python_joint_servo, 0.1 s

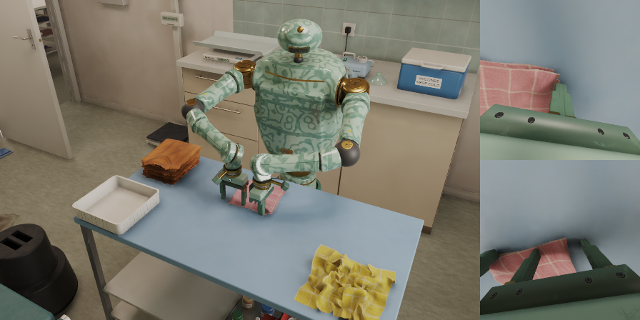R joints 86 21 -97 89 -130 93 42, 491 -72 15, 0 0 -100, 0 -100 0, 80. L joints 80 18 -88 83 -138 100 125, 508 59 14, 0 -1 -100, 100 1 0, 0. Torso joints 300. Base. Camera 1613 611 1001, -74 -43 -52, -49 87 -2
right.servo_j([1.500, 0.365, -1.697, 1.550, -2.264, 1.629, 0.729])
right.gripper.move(0.080)
left.servo_j([1.397, 0.310, -1.541, 1.446, -2.410, 1.753, 2.186])
left.gripper.move(0.000)
torso.move(0.300)
base.move(0.000, 0.000, 0.000)

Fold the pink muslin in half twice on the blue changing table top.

right.servo_j([1.496, 0.365, -1.698, 1.548, -2.266, 1.625, 0.729])
left.servo_j([1.391, 0.307, -1.544, 1.439, -2.413, 1.748, 2.186])
